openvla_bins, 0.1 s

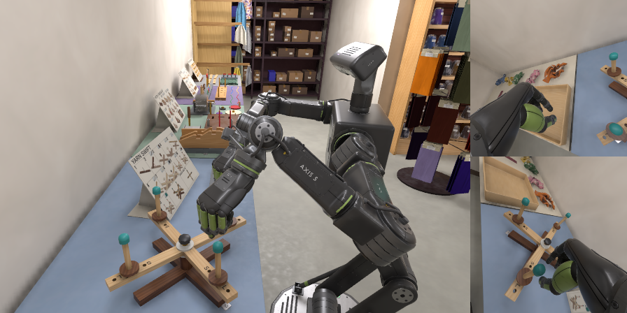R -22 105 1011, 0 91 40, -71 29 -65, 17, tips 15 24 125, 15 69 126, 7 43 74, -10 40 66, -21 39 60. L -38 153 622, -2 91 42, 80 -23 55, 0, tips 15 -35 125, 16 -58 126, 6 -43 74, -10 -40 66, -21 -39 60. Base. Camera 772, 1 -91 -42

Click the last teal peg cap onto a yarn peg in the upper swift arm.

128 129 127 128 128 128 17 129 133 128 129 127 128 128 128 128 128 128 128 128 128 128 128 128 128 128 128 128 2 128 128 128 128 128 128 128 128 128 128 128 128 128 128 128 128 128 128
